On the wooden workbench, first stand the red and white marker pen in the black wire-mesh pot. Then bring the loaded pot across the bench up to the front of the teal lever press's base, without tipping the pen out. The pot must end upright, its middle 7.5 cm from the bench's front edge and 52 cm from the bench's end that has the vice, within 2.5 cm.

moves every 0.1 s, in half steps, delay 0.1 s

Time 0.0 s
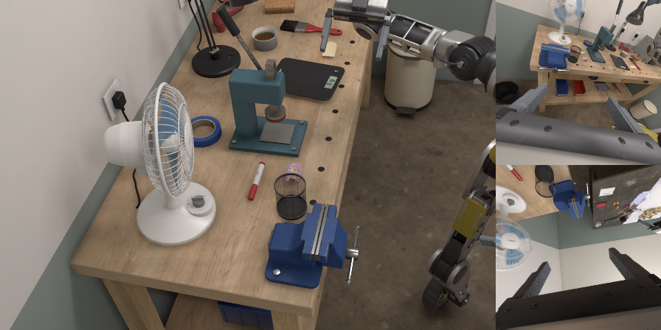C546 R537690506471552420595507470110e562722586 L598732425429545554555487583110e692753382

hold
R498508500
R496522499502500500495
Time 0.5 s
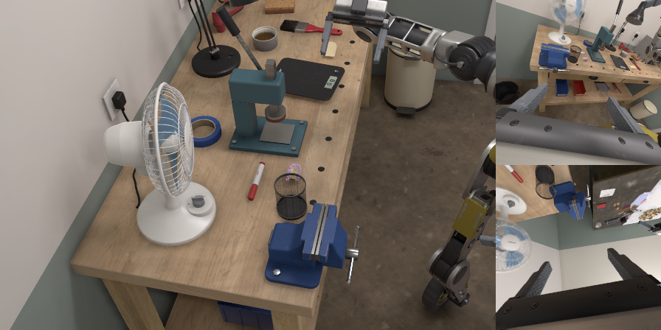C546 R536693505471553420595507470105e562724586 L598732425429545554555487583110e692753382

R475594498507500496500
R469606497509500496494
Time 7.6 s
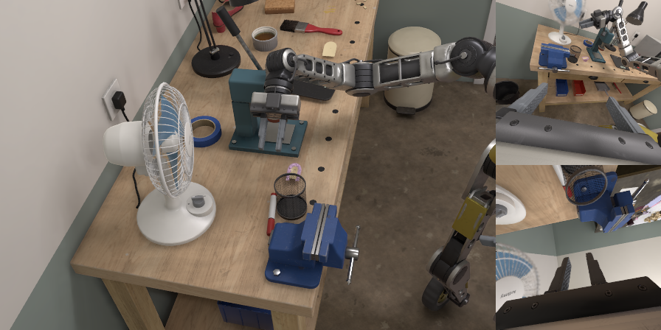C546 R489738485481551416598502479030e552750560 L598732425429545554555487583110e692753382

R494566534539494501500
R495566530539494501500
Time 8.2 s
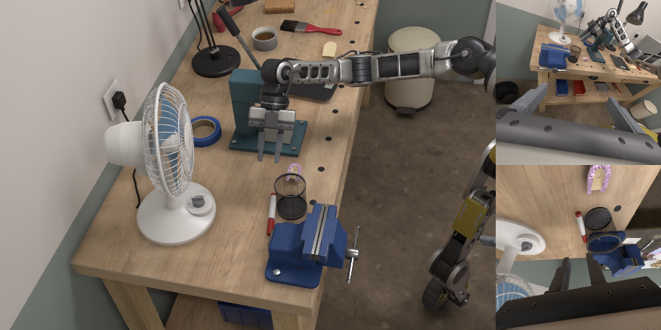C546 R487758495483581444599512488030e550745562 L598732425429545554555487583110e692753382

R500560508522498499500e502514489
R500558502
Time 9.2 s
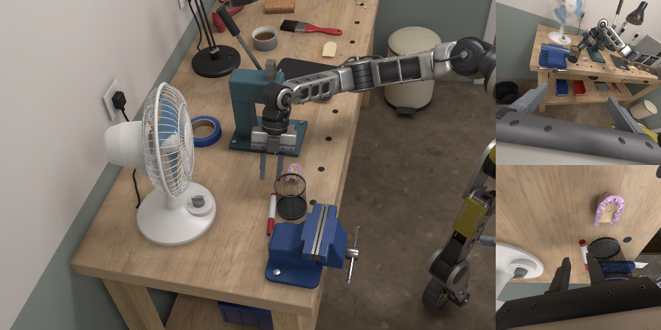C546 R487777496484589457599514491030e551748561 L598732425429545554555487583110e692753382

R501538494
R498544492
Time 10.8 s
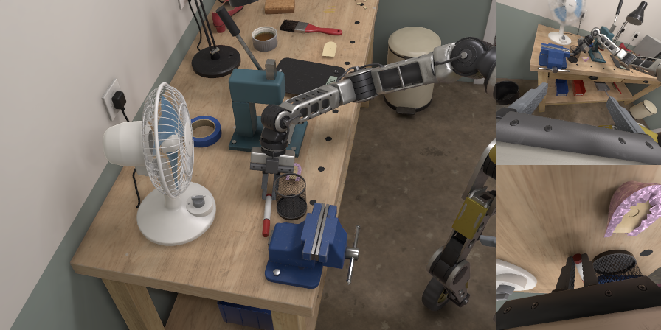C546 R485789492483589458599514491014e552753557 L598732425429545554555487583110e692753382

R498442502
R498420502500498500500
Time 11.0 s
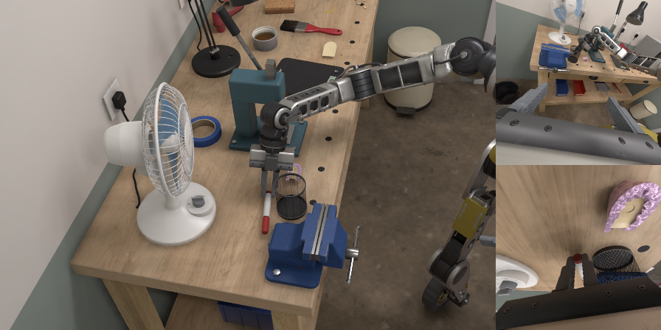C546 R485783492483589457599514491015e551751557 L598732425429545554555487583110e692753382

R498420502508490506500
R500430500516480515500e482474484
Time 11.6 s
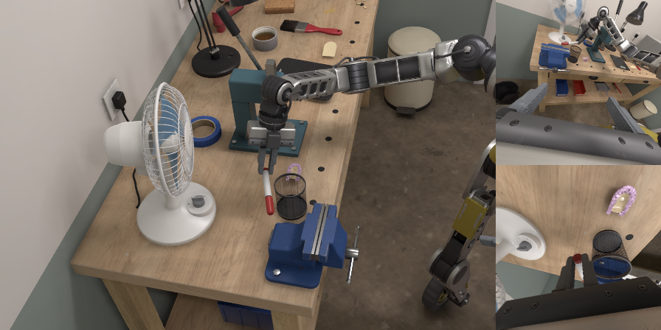C546 R485762492478593470594528517014e545742553 L598732425429545554555487583110e692753382

R503450495521472518500
R505452495521472518500
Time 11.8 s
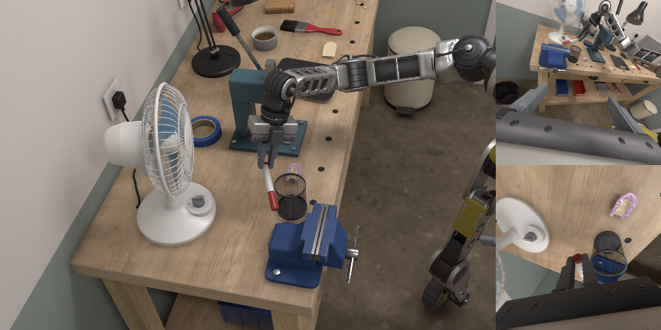C546 R485756492474593474590533529014e544739551 L598732425429545554555487583110e692753382

R505454493521474518500
R505456493521474518500
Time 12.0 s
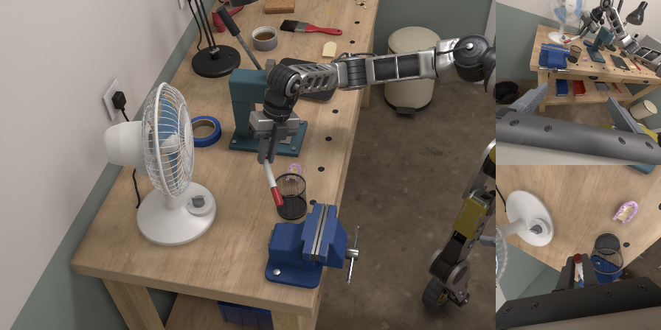C546 R486751491470593479584536541014e543736550 L598732425429545554555487583110e692753382

R505460493521474518500
R506462492521474518500
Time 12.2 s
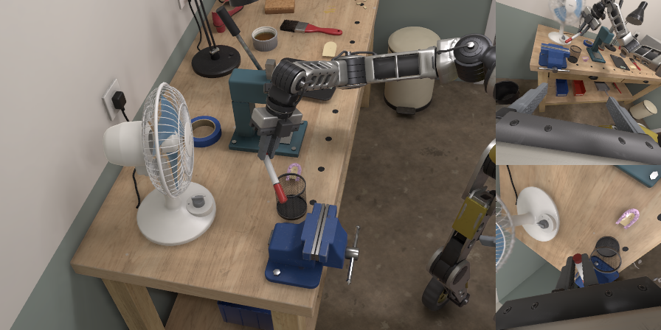C546 R486747490466592483577538551014e542734549 L598732425429545554555487583110e692753382

R506464490521474518500
R506466490523474519500
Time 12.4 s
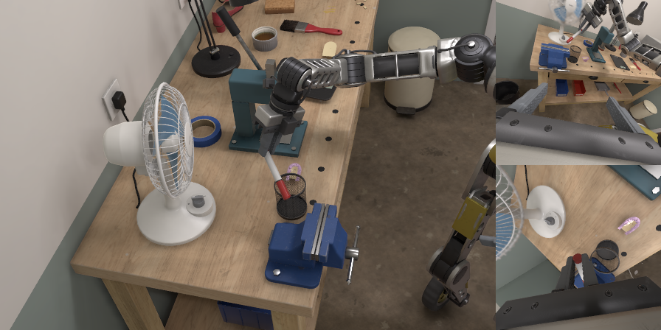C546 R487744490462591485571539559014e542733548 L598732425429545554555487583110e692753382

R506470490523472519500
R506472490521472518500e496476499
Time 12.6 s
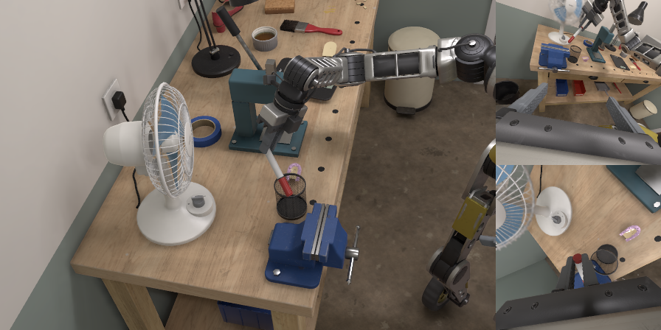C546 R487740488456589489561538569014e541731547 L598732425429545554555487583110e692753382

R506474490521474518500e497476503
R506476492521474518500
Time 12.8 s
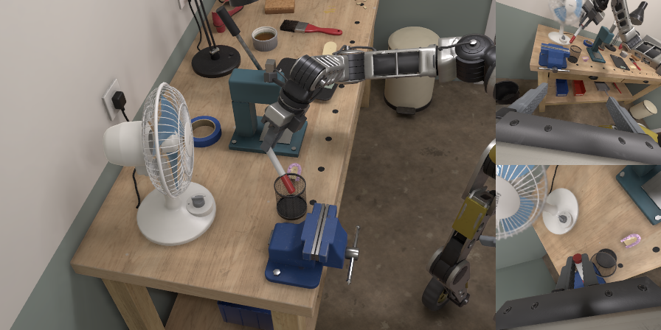C546 R488737487452587491551536578014e541729547 L598732425429545554555487583110e692753382

R506480492521474518500
R506484492521474518500
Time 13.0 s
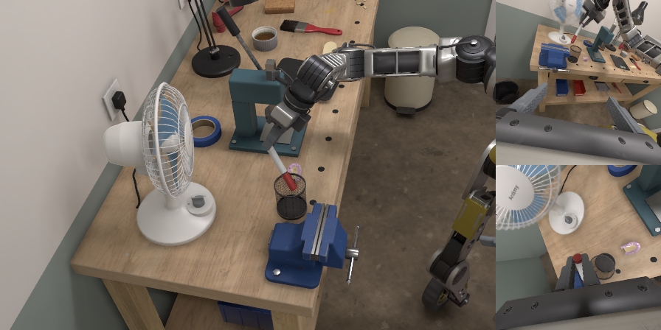C546 R489734486445583493538532587014e541727548 L598732425429545554554487583110e691753382

R506486490521474518500
R506490490521474518500
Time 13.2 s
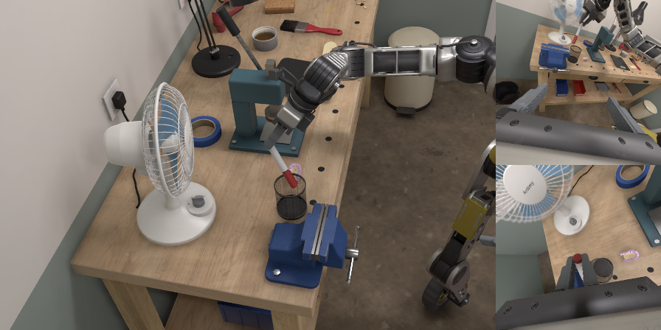C546 R490733485440580494527528592014e541726548 L598732425429545554555487583110e691753382

R504492491521474518500
R505496493521472518500
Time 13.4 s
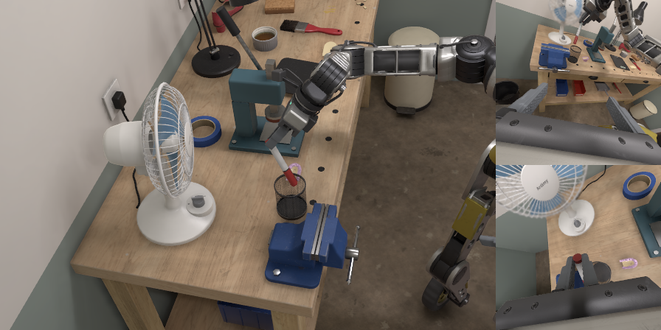C546 R490732484435576494516522596014e541726549 L598732425429545554555487583110e691753382

R505498493522472517500
R505502493521474518500
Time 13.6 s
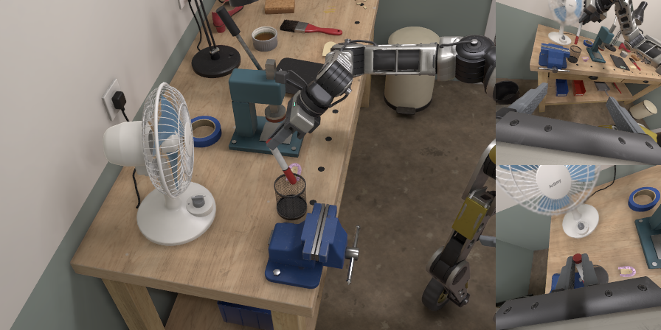C546 R491732484431572493505515599014e541726550 L598732425429545554555487583110e691753382

R505504493520476516500
R503506497518478514500
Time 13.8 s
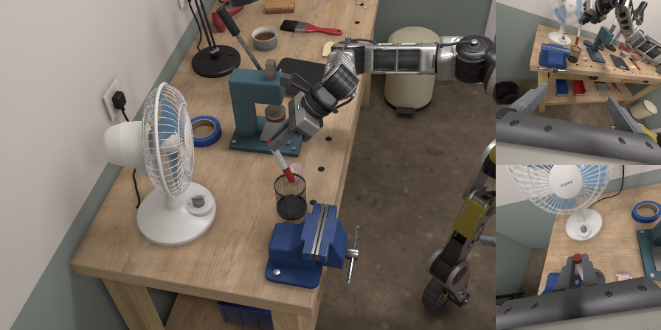C546 R491732483428569491497509600014e542726551 L598732425429545554555487583110e691753382

R502506498513484511500
R502504498508490506500
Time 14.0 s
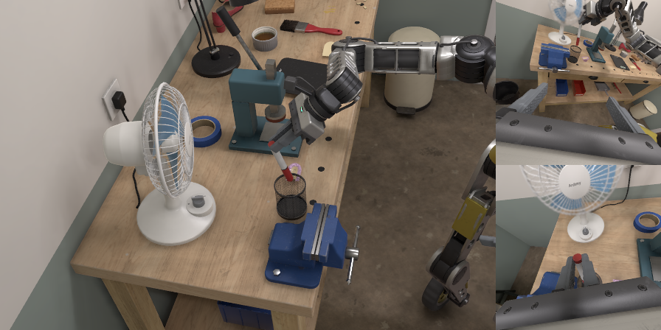C546 R491733483425566490489503599014e542726553 L598732425429545554555487583110e691753382

hold
hold
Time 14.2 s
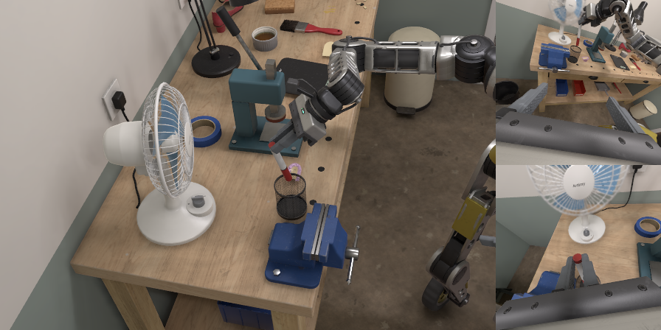C546 R492733482424564489486500599015e542726554 L598732425429545554555487583110e691753382

R500516500500500500500
R498536502
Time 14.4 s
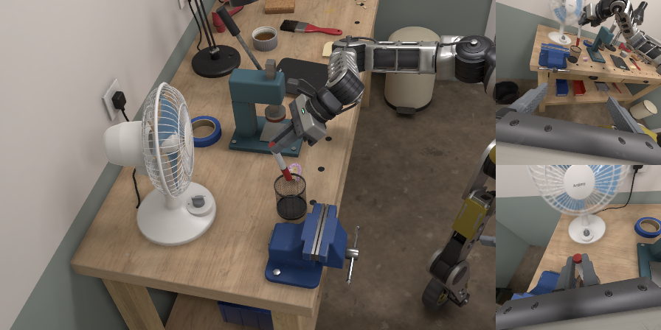C546 R492734482424564489486500599014e543726554 L598732425429545554555487583110e691753382

R498562502
R500580500
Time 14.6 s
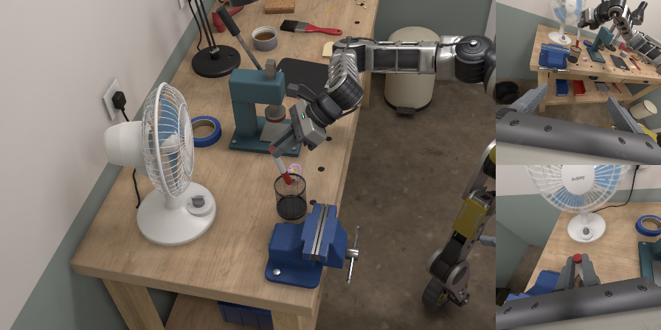C546 R491738483424564489486500599015e543727555 L598732425429545554555487583110e691753382

R500588500
R500586500
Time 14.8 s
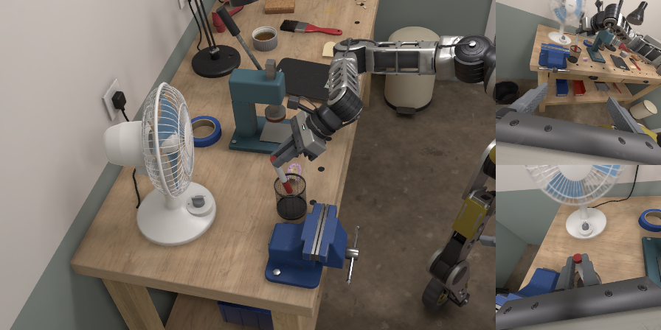C546 R491747483424564490486500599015e544730557 L598732425429545554555487583110e691753382

R502568500
R502546500
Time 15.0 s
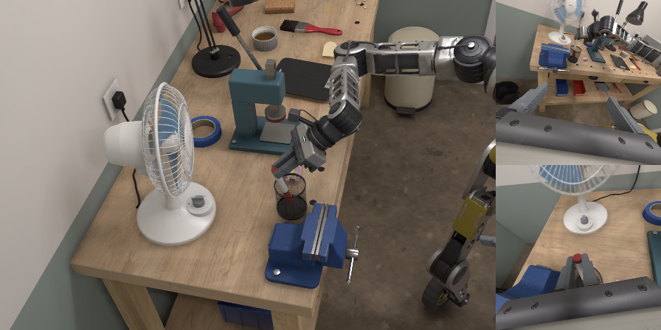C546 R491758483424564489486500599014e545733559 L598732425429545554555487583110e691753382

R500524500
R500512500500500500540
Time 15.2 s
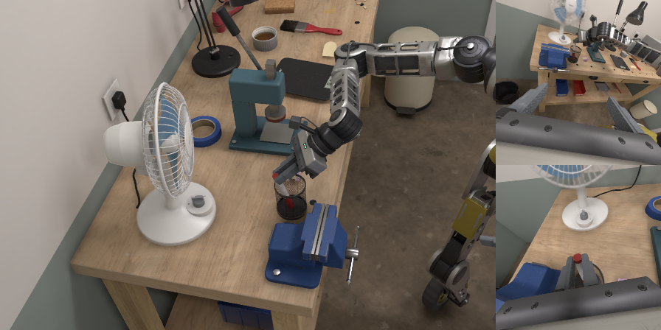C546 R492760483424564489486500599014e545734559 L598732425429545554555487583110e691753382

R500508500500500500540
R500506500500500500540
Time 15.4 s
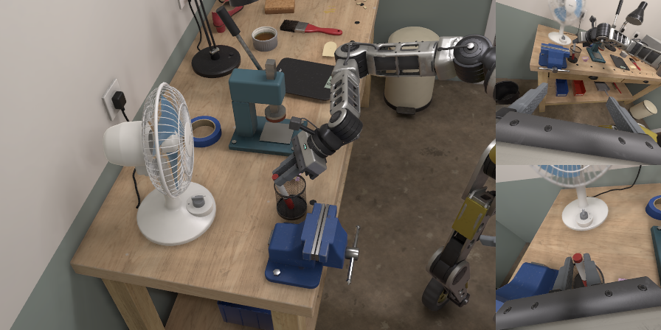C546 R492761483424564489486500599051e545734559 L598732425429545554555487583110e691753382

R500500500500500500540
R500498502500500500540
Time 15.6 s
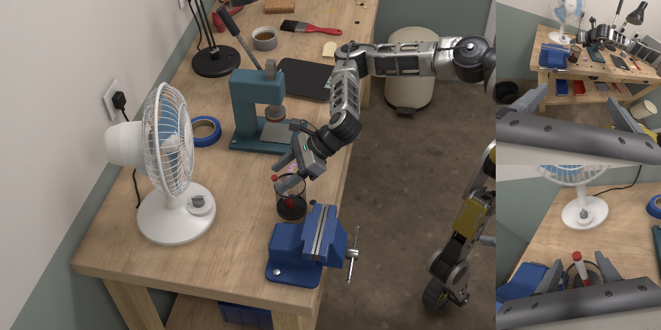C546 R492761483424564489486500599090e545734559 L598732425429545554555487583110e691753382

R500498500500500500520
hold
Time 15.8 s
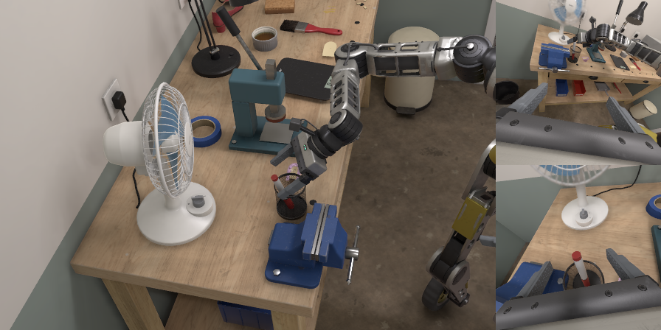C546 R492761483424564489486500599110e545734559 L598732425429545554555487583110e691753382

R500500500
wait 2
R504510501501500494500
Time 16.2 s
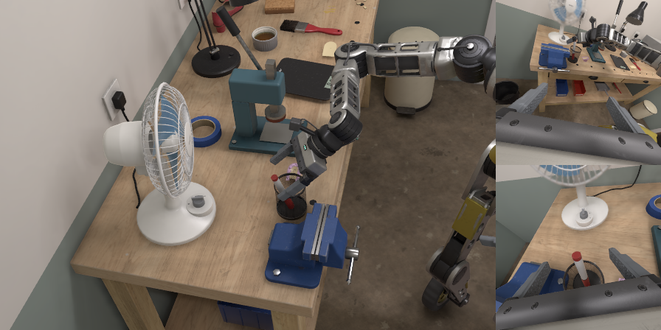C546 R492761483424564489486500599110e545734559 L598732425429545554555487583110e691753382

R508522500501500487500
R513536501504500481500
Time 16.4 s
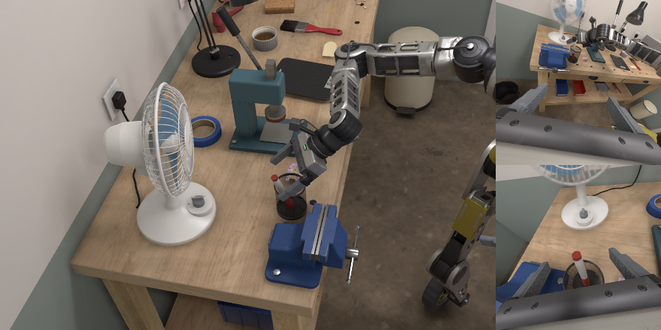C546 R492762483425565489486500599110e545734559 L598732425429545554555487583110e691753382

R513546501504500474500
R511552502502500473500
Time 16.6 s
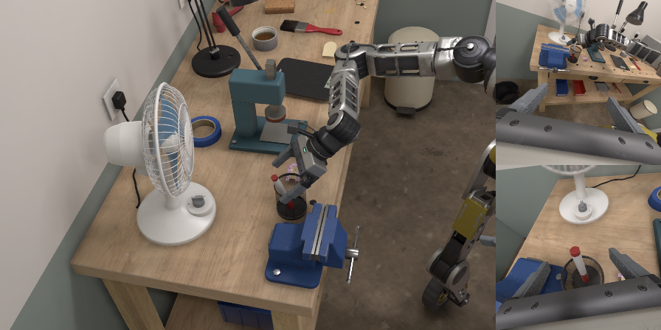C546 R493766483430570490486500599110e545735559 L598732425429545554555487583110e691753382

R510550500503500477500
R506538501502500483500
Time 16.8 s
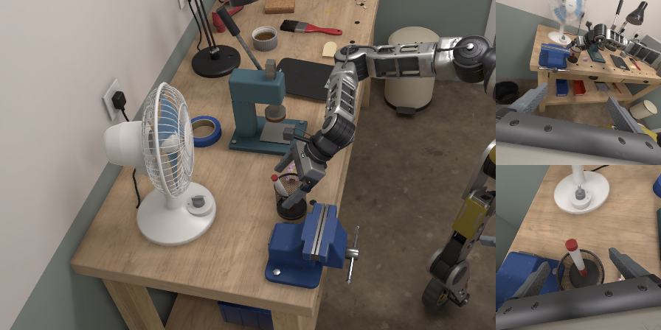C546 R494771483437577491486500599110e545736558 L598732425429545554555487583110e691753382

R504524501502500489500
R500510500501500494500
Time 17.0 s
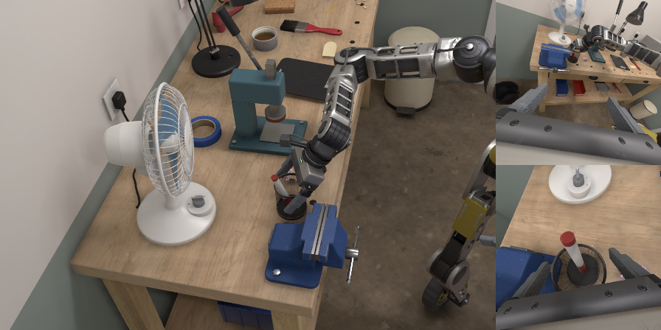C546 R495776483443581492486500599110e545736557 L598732425429545554555487583110e691753382

hold
hold
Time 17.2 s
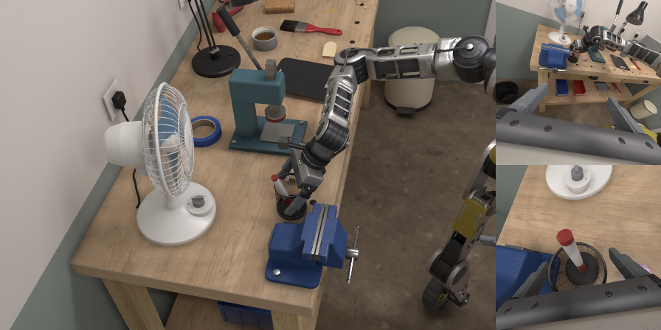C546 R495777483445583492486500599110e545737557 L598732425429545554555487583110e691753382

R500500500500500500462
hold
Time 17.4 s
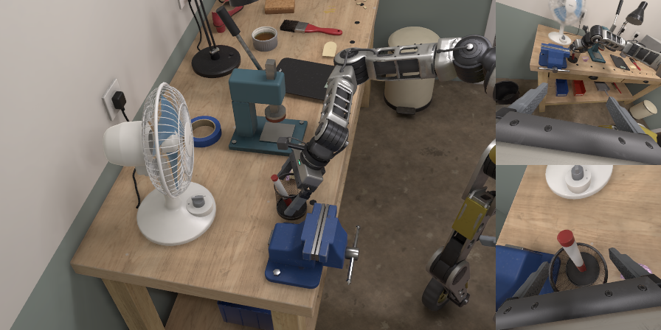C546 R495777483445583492486500599107e545737557 L598732425429545554555487583110e691753382

hold
hold
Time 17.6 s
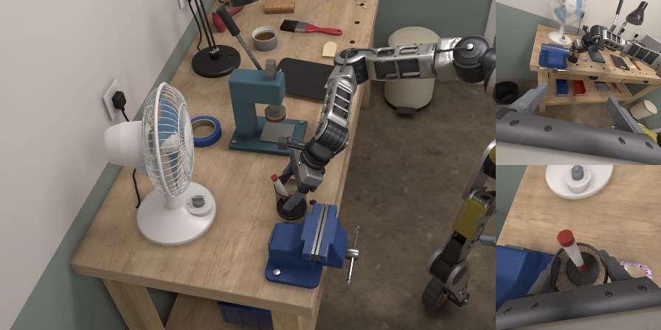C546 R495777483445583492486500599074e545737557 L598732425429545554555487583110e691753382

hold
R500500500500500500496
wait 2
R500492502
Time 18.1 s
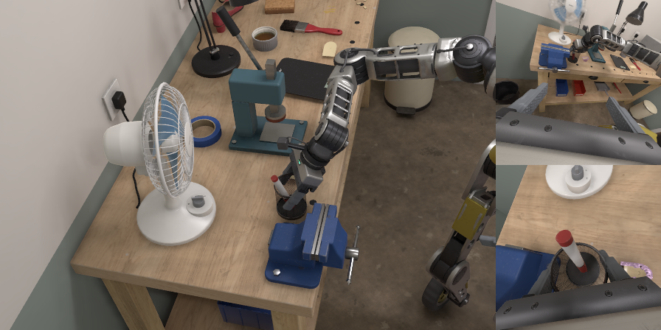C546 R495777483445583492486500599075e545737557 L598732425429545554555487583110e691753382

R500480502
R504460507
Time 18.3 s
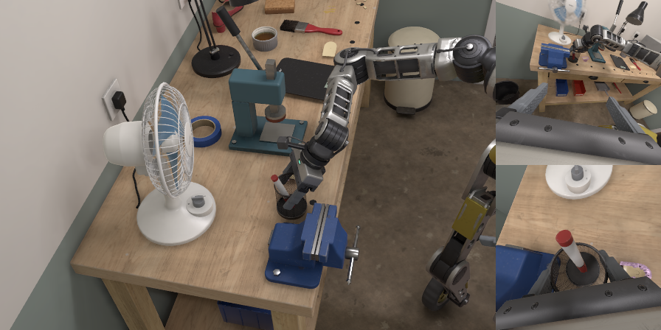C546 R495775483445583492486500599075e545736557 L598732425429545554555487583110e691753382

R508448519500502502500
R516444542500506502500
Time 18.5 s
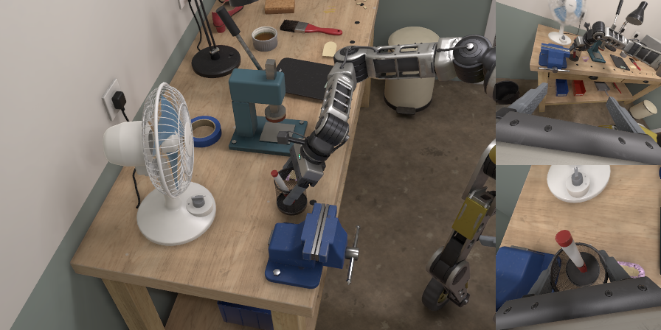C546 R496770485444583493487500599075e545734558 L598732425429545554555487583110e691753382

R525452562500510500500
R530470577500510498500
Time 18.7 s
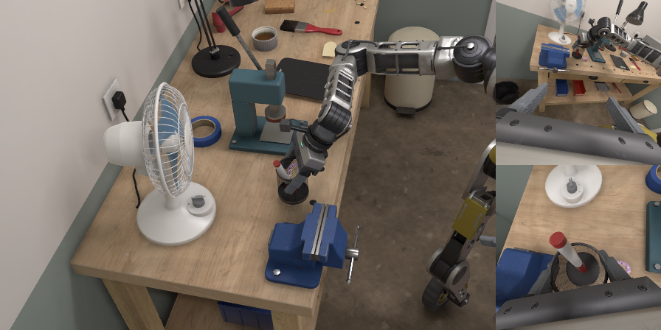C546 R498766490444583494489500599075e546733560 L598732425429545554555487583110e691753382

R534488585500510500500
R535498588500510500500
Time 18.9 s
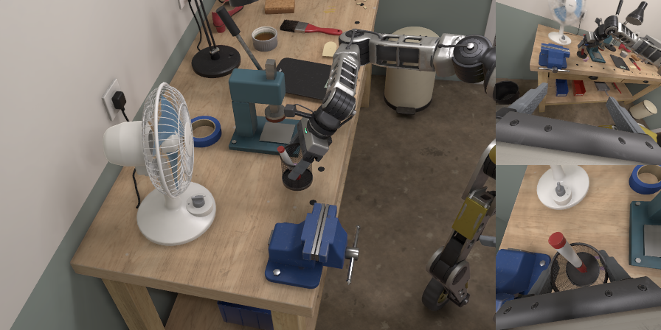C546 R502763501444583496494500600075e551728572 L598732425429545554555487583110e691753382

R535500588500510500500
R535500588500510500500
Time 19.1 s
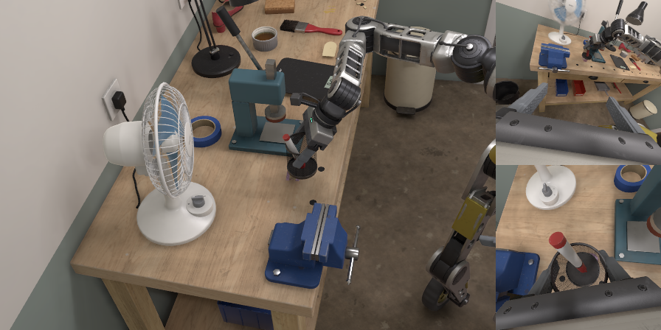C546 R505763510444583498497500600075e556723580 L598732425429545554555487583110e691753382

R537502588500510500500
R537506588500512498500
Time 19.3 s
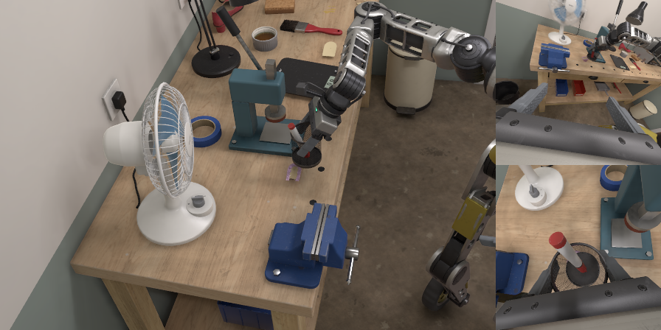C546 R508763517443582500500500600075e560721584 L598732425429545554555487583110e691753382

R534510587502512498500
R533522583502510500500
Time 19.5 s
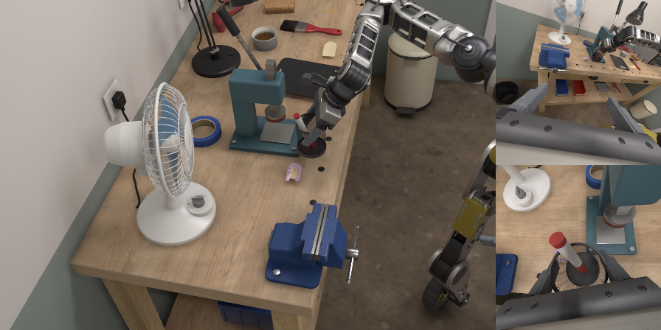C546 R513764529444583503505500600075e572711594 L598732425429545554555487583110e691753382

R532536575500508500500
R523546556500506500500
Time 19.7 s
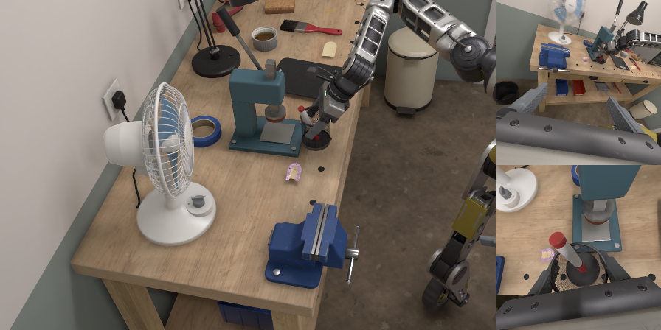C546 R516768537444583505508500600075e579705597 L598732425429545554555487583110e691753382

R514548534
R506540515
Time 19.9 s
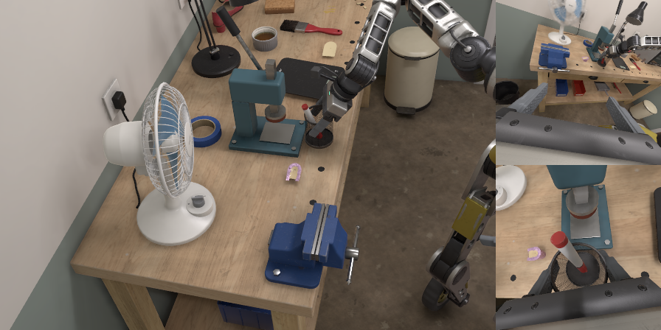C546 R517772541444583505510500600075e581704598 L598732425429545554555487583110e691753382

R501526506
R500514502
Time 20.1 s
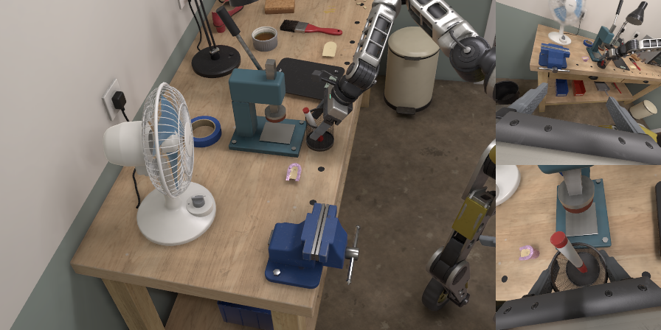C546 R518777542444583506510500600075e581704598 L598732425429545554555487583110e691753382

R500506500
hold
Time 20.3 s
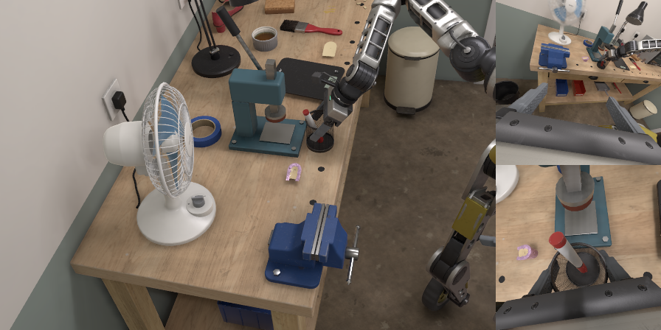C546 R518777542444583505510500600075e581704598 L598732425429545554555487583110e691753382

hold
R500500500
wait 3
R500500500500500500535
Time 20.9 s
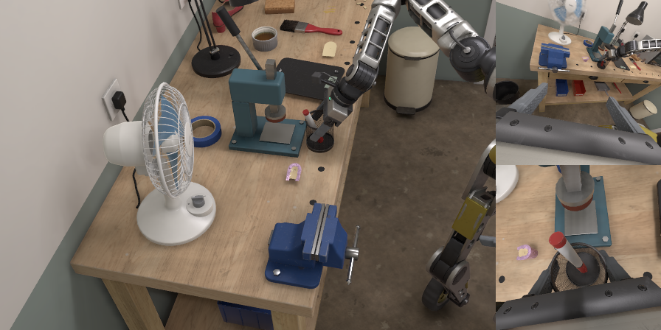C546 R518777542444583505510500600075e581704598 L598732425429545554555487583110e691753382

hold
hold
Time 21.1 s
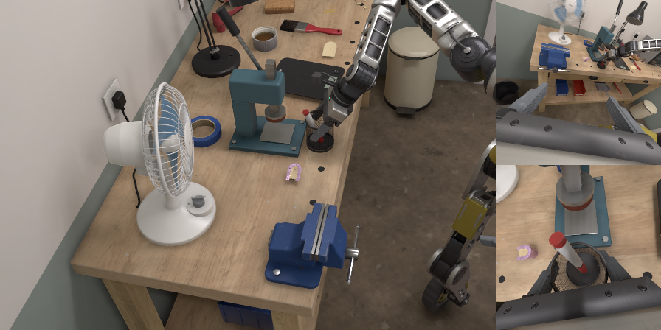C546 R518777542444583505510500600105e581704598 L598732425429545554555487583110e691753382

hold
R500494500
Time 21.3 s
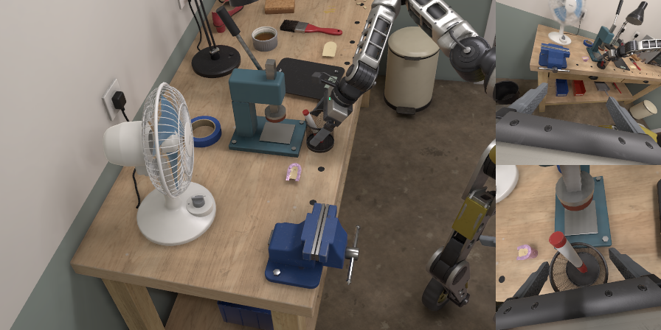C546 R518777542444583505510500600110e581704598 L598732425429545554555487583110e691753382

R504482499
R510458500
